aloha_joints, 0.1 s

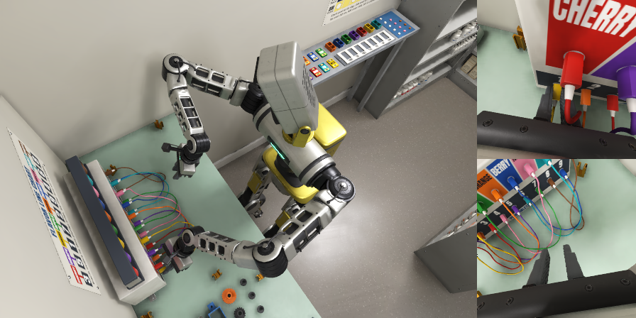R joints 112 47 -110 130 -106 86 -72, 412 -193 198, 41 -19 -89, -42 -91 0, 25. L joints 94 11 -125 78 -127 48 -87, 614 55 64, 65 -1 -76, -1 -100 0, 14. Torso joints 460. Base. Camera 561 346 1277, -31 -37 -88, -83 56 5
[1.642, 0.198, -2.179, 1.363, -2.222, 0.839, -1.524, 0.13, 1.959, 0.816, -1.912, 2.265, -1.856, 1.502, -1.256, 0.23, 0.460, 0.000, 0.000, 0.000]

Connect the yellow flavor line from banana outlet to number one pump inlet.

[1.647, 0.201, -2.176, 1.373, -2.206, 0.843, -1.530, 0.00, 1.959, 0.817, -1.912, 2.268, -1.857, 1.503, -1.253, 0.23, 0.460, 0.000, 0.000, 0.000]
